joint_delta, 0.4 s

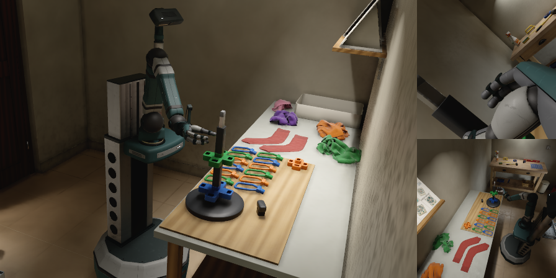R joints 29 3 132 -48 91, 570 -242 1152, 99 14 5, 14 -99 2, 51, tips 15 12 125, 21 81 126, 4 76 124. Torso joints 528. Base. Camera 1333 -1405 1727, -51 77 -39, 82 57 7

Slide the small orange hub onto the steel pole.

R500501500500500519t500476498i495524498m502468455 B500500500
